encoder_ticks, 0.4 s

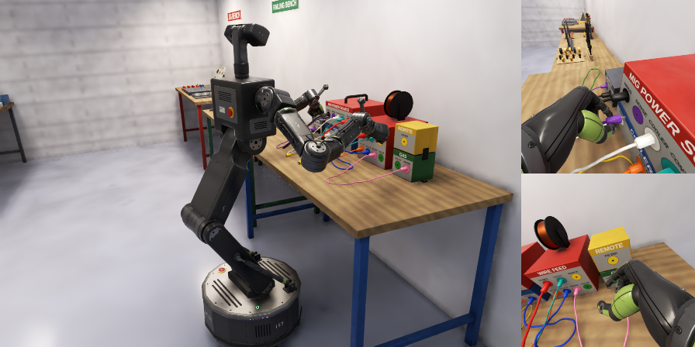R joints -18 60 22 120 62 -45 69, 466 -355 1016, 42 67 -61, 84 -54 -1, 19, tips 15 23 124, 15 71 125, 6 43 74, -10 40 66, -21 39 60. L joints 48 9 -27 78 -16 -91 106, 681 220 985, 60 -12 -79, -21 -98 -1, 4, tips 15 -33 124, 16 -59 125, 7 -45 62, -10 -43 56, -22 -42 51. Torso joints 450. Base. Camera -801 -1458 1457, 49 80 -34, 84 -54 -5
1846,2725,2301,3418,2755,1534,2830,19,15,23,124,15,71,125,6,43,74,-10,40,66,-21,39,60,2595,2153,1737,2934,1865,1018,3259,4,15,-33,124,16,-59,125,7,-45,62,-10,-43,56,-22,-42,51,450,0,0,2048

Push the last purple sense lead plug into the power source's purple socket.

1846,2725,2301,3417,2755,1534,2830,19,15,23,124,15,70,125,6,44,74,-10,40,65,-21,39,60,2598,2150,1736,2926,1862,1018,3261,0,17,-47,120,19,-44,120,7,-45,62,-10,-43,55,-21,-42,51,450,0,0,2048
